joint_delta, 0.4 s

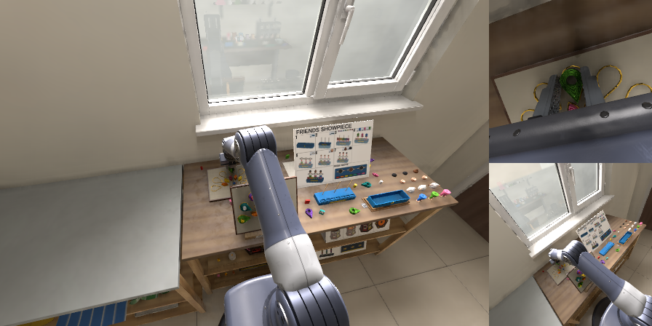R joints -8 70 52 -4 38 9, 731 86 50, 34 1 -94, 3 -100 0, 30. Torso joints 497. Base. Camera 22 140 785, 69 -12 -71, -17 -98 0

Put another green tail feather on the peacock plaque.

R501508495500496500494 B500500500
